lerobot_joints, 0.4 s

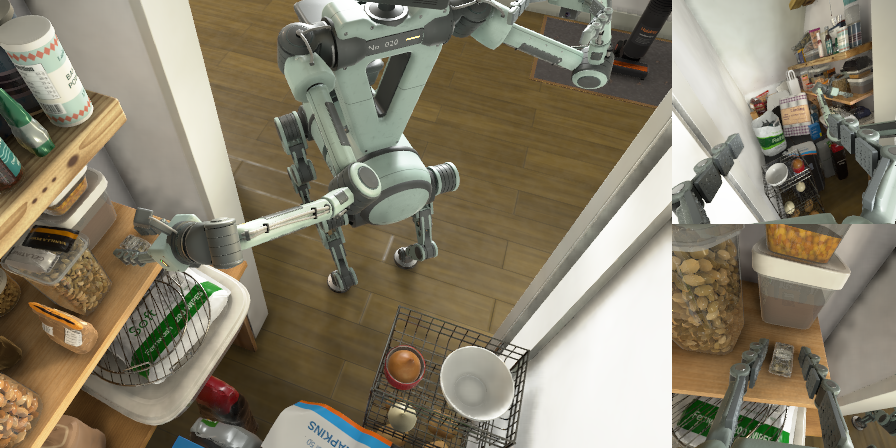R joints 73 -2 56 80 -118 -88 -124, 405 -641 906, -61 -61 -52, -70 71 -1, 47. L joints 56 52 4 133 -80 68 9, 414 122 1153, 52 -85 -7, -85 -51 -11, 116. Torso joints 213. Camera 967 -486 1627, -53 22 -82, 37 93 1
{"right_j1.pos": 73.2, "right_j2.pos": -2.0, "right_j3.pos": 56.2, "right_j4.pos": 80.3, "right_j5.pos": -117.8, "right_j6.pos": -87.7, "right_j7.pos": -124.2, "right_grip.pos": 41, "left_j1.pos": 56.4, "left_j2.pos": 52.0, "left_j3.pos": 4.2, "left_j4.pos": 133.3, "left_j5.pos": -79.6, "left_j6.pos": 67.6, "left_j7.pos": 9.5, "left_grip.pos": 100, "t1.pos": 213.3}

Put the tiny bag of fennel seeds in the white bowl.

{"right_j1.pos": 73.1, "right_j2.pos": -2.1, "right_j3.pos": 56.3, "right_j4.pos": 80.4, "right_j5.pos": -117.7, "right_j6.pos": -87.6, "right_j7.pos": -124.2, "right_grip.pos": 16, "left_j1.pos": 56.4, "left_j2.pos": 52.1, "left_j3.pos": 4.2, "left_j4.pos": 133.3, "left_j5.pos": -79.6, "left_j6.pos": 67.6, "left_j7.pos": 9.5, "left_grip.pos": 100, "t1.pos": 213.3}
